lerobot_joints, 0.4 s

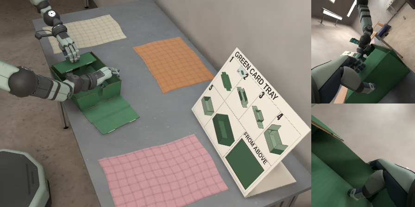R joints 66 27 60 71 -29 22 -82, 625 -64 35, 47 34 -81, 79 25 56, 57, tips 15 1 104, 18 88 105, 4 53 101, -11 60 101. L joints 97 23 15 90 -46 -8 -87, 486 63 76, 14 -41 -90, -27 86 -43, 52, tips 13 -7 105, 18 -71 105, 4 -72 105, -10 -72 102. Torso joints 794. Base. Camera 413 -1219 982, 25 69 -68, 95 -32 2
{"right_j1.pos": 66.1, "right_j2.pos": 26.7, "right_j3.pos": 59.9, "right_j4.pos": 71.4, "right_j5.pos": -28.5, "right_j6.pos": 22.4, "right_j7.pos": -82.4, "right_grip.pos": 71, "right_thumb_x.pos": 14.9, "right_thumb_y.pos": 0.6, "right_thumb_z.pos": 103.6, "right_index_x.pos": 17.9, "right_index_y.pos": 87.9, "right_index_z.pos": 104.7, "right_middle_x.pos": 3.5, "right_middle_y.pos": 53.3, "right_middle_z.pos": 101.4, "right_ring_x.pos": -11.2, "right_ring_y.pos": 59.9, "right_ring_z.pos": 101.4, "left_j1.pos": 97.0, "left_j2.pos": 23.0, "left_j3.pos": 14.9, "left_j4.pos": 90.1, "left_j5.pos": -45.5, "left_j6.pos": -7.8, "left_j7.pos": -87.4, "left_grip.pos": 65, "left_thumb_x.pos": 12.5, "left_thumb_y.pos": -6.8, "left_thumb_z.pos": 104.7, "left_index_x.pos": 17.8, "left_index_y.pos": -71.3, "left_index_z.pos": 105.3, "left_middle_x.pos": 3.5, "left_middle_y.pos": -72.0, "left_middle_z.pos": 104.8, "left_ring_x.pos": -10.3, "left_ring_y.pos": -71.9, "left_ring_z.pos": 101.9, "t1.pos": 794.1, "forward.pos": 0.0, "left.pos": 0.0, "turn_left.pos": 0.0}

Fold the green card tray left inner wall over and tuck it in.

{"right_j1.pos": 64.3, "right_j2.pos": 25.2, "right_j3.pos": 59.8, "right_j4.pos": 68.0, "right_j5.pos": -29.9, "right_j6.pos": 21.2, "right_j7.pos": -82.2, "right_grip.pos": 76, "right_thumb_x.pos": 15.2, "right_thumb_y.pos": -3.5, "right_thumb_z.pos": 103.5, "right_index_x.pos": 17.8, "right_index_y.pos": 88.0, "right_index_z.pos": 104.9, "right_middle_x.pos": 3.5, "right_middle_y.pos": 52.8, "right_middle_z.pos": 101.3, "right_ring_x.pos": -9.2, "right_ring_y.pos": 63.9, "right_ring_z.pos": 103.4, "left_j1.pos": 95.2, "left_j2.pos": 22.5, "left_j3.pos": 15.2, "left_j4.pos": 87.7, "left_j5.pos": -45.3, "left_j6.pos": -8.3, "left_j7.pos": -86.8, "left_grip.pos": 64, "left_thumb_x.pos": 12.8, "left_thumb_y.pos": -7.6, "left_thumb_z.pos": 104.6, "left_index_x.pos": 17.8, "left_index_y.pos": -71.7, "left_index_z.pos": 105.4, "left_middle_x.pos": 3.5, "left_middle_y.pos": -71.0, "left_middle_z.pos": 105.6, "left_ring_x.pos": -10.4, "left_ring_y.pos": -71.7, "left_ring_z.pos": 101.9, "t1.pos": 793.1, "forward.pos": 0.0, "left.pos": 0.0, "turn_left.pos": 0.0}
